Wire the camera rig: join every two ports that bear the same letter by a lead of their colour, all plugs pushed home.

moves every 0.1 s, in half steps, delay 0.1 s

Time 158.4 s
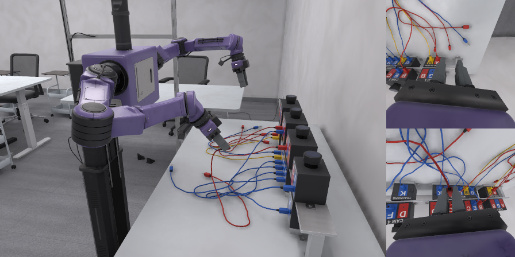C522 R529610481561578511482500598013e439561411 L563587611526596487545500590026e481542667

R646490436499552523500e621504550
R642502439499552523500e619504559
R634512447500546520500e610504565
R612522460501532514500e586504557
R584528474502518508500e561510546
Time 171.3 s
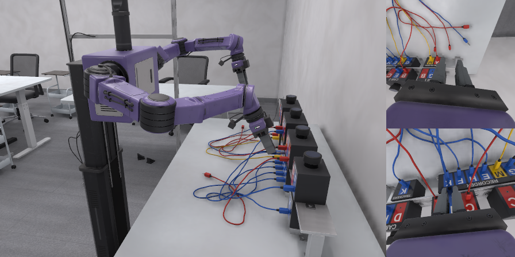C522 R567613478546588490522500598013e475561431 L563587611526596487545500590026e481543667

R514500497500500498500
R516500497
R516500497
R516500497
R516500499 L500500502
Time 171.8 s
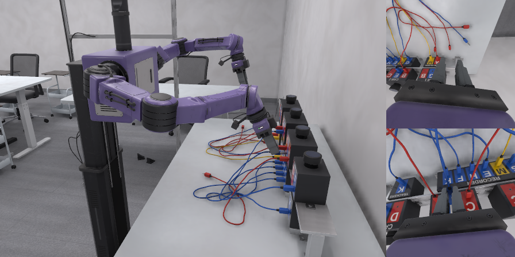C522 R570613477547588490522500598013e477561433 L563587611526596487545500590026e481543667

R516500499
R518500498
R522500495 L502502500
R522500497e506510509
R520500498e506508509
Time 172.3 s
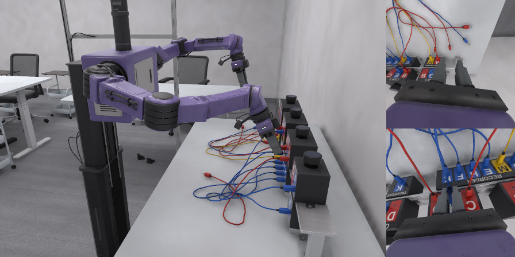C522 R572613476546588489522500598013e478561434 L563586611526596487545500590026e481543667

R522500495
R527500494
R531500493
R533500493
R531500493
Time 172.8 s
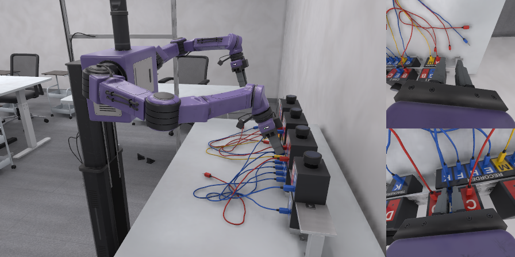C522 R574613476545589490522500598013e479562436 L562586611526596487545500590026e481543667

R529500494
R530500496
R535500493
R539500492
R510508500500500500500
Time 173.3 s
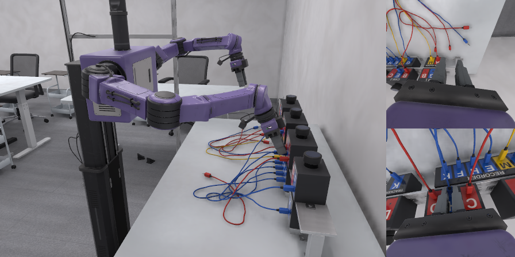C522 R575613476545589490521501598013e481562438 L562586611527596487545500590026e481543667

hold
hold
hold
hold
hold
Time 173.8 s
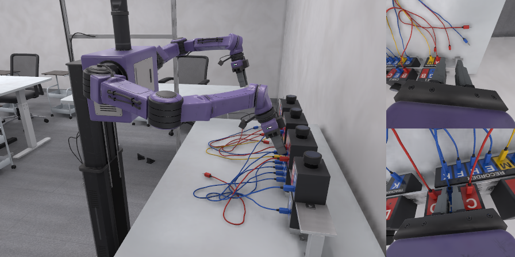C522 R575613476544589489522501598013e481561437 L562586611526596487545500590026e481543667

R504506501
R498506502
hold
hold
R496506503
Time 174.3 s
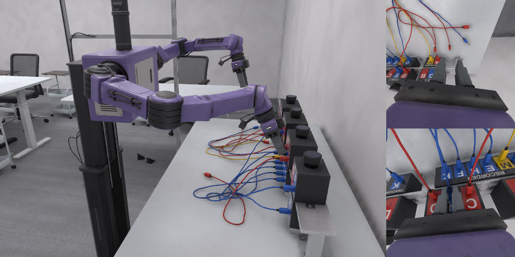C522 R575613476545589489522501598013e480561436 L563587611526596487544500590026e481543667

hold
L502500500
hold
R500500500500500500500
hold
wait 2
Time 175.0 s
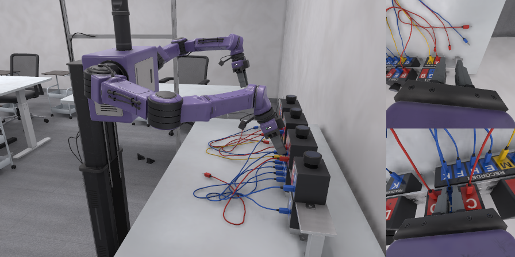C522 R575613476546588489522501598013e480561436 L563587611526596487545500590026e481542667

R500500500500500500513
hold
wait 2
R492492502500500502500
R475476505501498504500
R456464513501488504500
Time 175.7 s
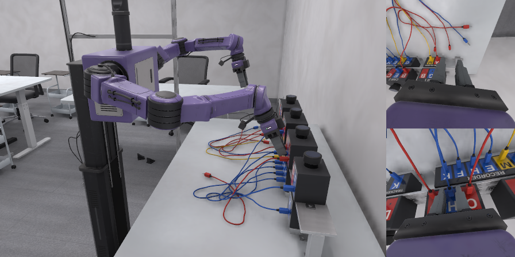C522 R575613476546588489522501598026e480561436 L563587611526596487545500590026e481542667

R437464522500464502500e462492457
R426478528502440502500e446506446
R423500531502422500500e437518444
R425516530502414500500e438520450
R429526531502412500500e444522459
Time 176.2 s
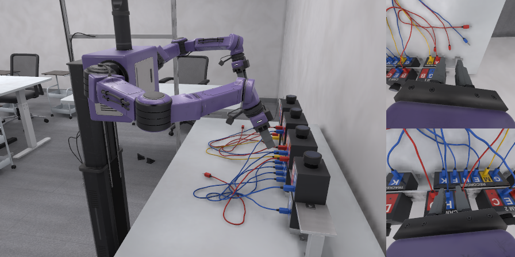C522 R563608480545589502495500600026e472560428 L563587611526596487545500590026e481542667

R431526531502412500500e450520466
R431524533502412500500e455520473 L500500500
R431520531502412500500e463518479
R431518529502412502500e470514484
R430518527502412502500e478518490
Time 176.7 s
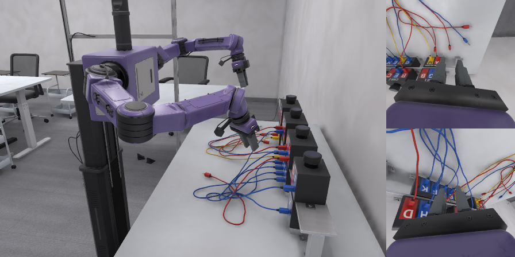C522 R550612486538589526443500582026e462564421 L563587611526596487545500590026e481542667

R430518525502412502500
R430518525502412500500
R429520523502412500500
R429522521502412500500e503516505
R428528519502412502500e511522512
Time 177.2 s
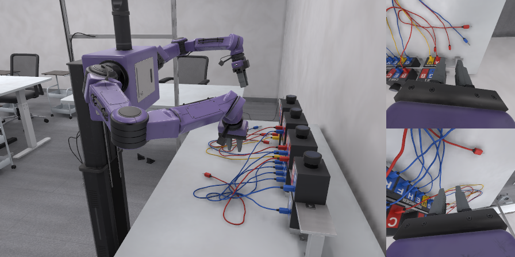C522 R535616492512588545404499528026e459566419 L563587611526596487545500590026e481542667

R430532519502412502500e515524515
R432538518502412500500e520520518
R432544516502412500500e521524520
R433552514502414500500e523524524
R439560511500420500500e522530526
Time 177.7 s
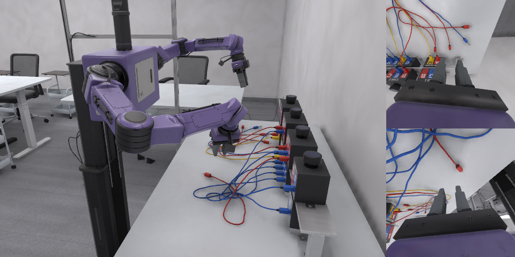C522 R521623495484588545406499467026e461571422 L563587611526596487545500590026e481542667

R451564508500436502500
R468558505500456500500
R482538502500476500500
hold
R498506500
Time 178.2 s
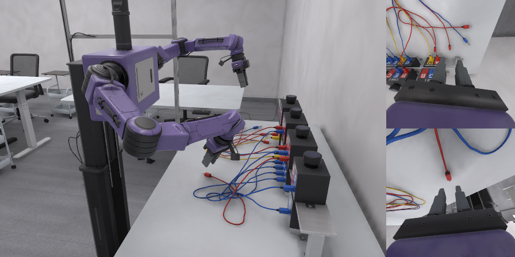C522 R511635497466588534428499431026e465576426 L563587611526596487545500590026e481542667

hold
hold
R500500500
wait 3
R502498500
hold
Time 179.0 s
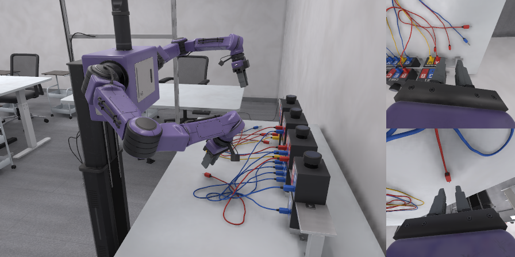C522 R511635497466588534429499430026e465576427 L563587611526596487545500590026e481542667

hold
R500500500
hold
R500502500
R502522500
R504546499500502498500
R504564501e494532511
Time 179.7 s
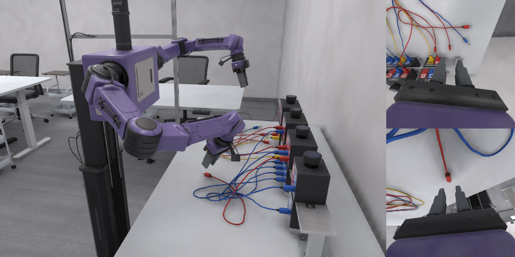C522 R511636497466588534429499430026e465576427 L563587611526596487545500590026e481542667

R502566502
R500548500500500498500
R500526500500500498474
R500510500
hold
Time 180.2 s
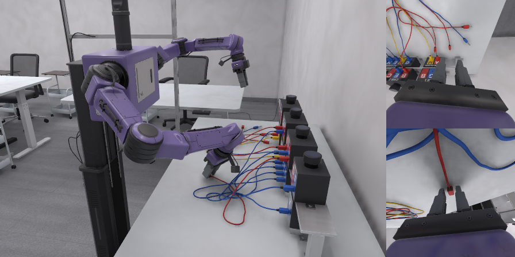C522 R512647497467588534428500431015e464581429 L563587611526596487545500590026e481542667

hold
R500500500
R500480500500504500500
R502452498500510500500
R510418490502530500500e481464467
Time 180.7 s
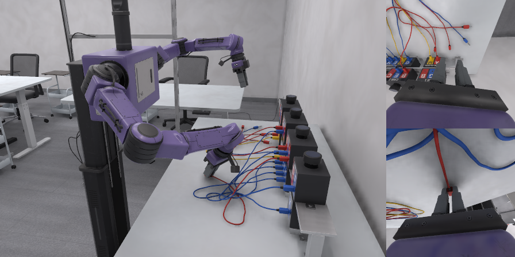C522 R512646497468588534427500431013e464581429 L563587611526596487545500590026e481542667

R520398477502554502500e464456455
R527392466505574503500e450452449
R532396458505584503500e442450449
R538404455505588503500e441450453
R539414453504588501500e438456458
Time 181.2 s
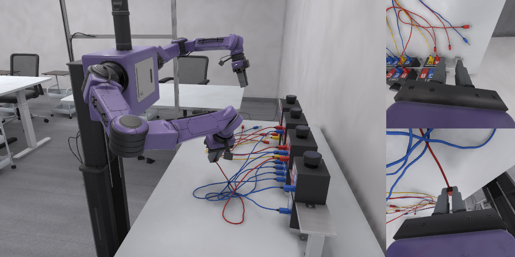C522 R517626492484587546405500467013e457573420 L563587611526596487545500590026e481542667

R542424446504588501500e439460464
R544434439506588499500e436466469
R547446433506588499500
R550458426506588499500
R552472419504588499500
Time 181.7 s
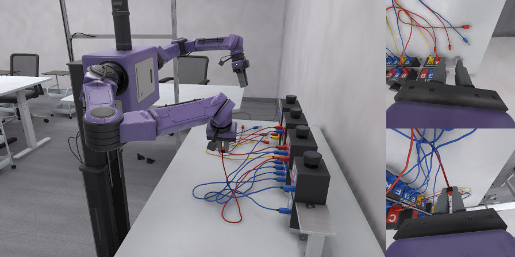C522 R525612482512586550403500523013e445564413 L563587611526596487545500590026e481543667

R554482417503588497500
R555490413503588497500
R555494411503588495500
R554496407503588495500e485494497
R553498403501590496500e494502499
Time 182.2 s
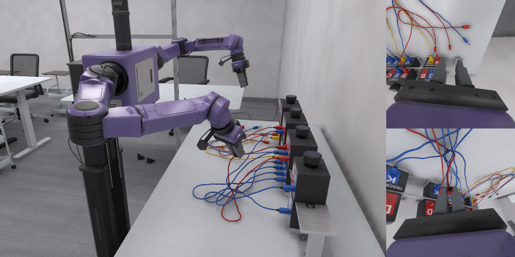C522 R537608463543584533440500580013e437560410 L563587611526596487545500590026e481543667

R554498399501590496500
R557496394501590496500
R565502394501588496500
R575510398499584496500
R576522423499564496500
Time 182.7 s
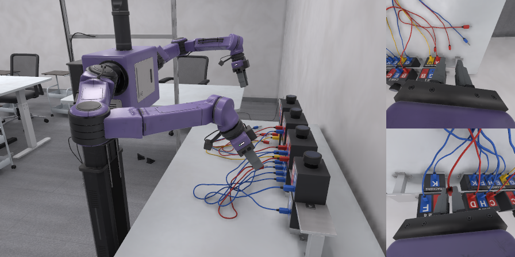C522 R547608444556583505492499600013e438560411 L563587611526596487545500590026e481542667

R569528449497540497500
R548526474e545518517
Re521516510
hold
hold
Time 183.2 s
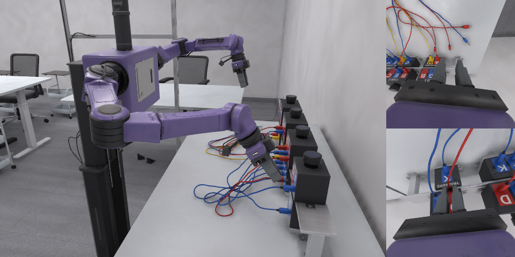C522 R559613433557581488521500598013e448563414 L563587611526596487545500590026e481542667

R500500500
hold
R502500502
R504500501
R508502500
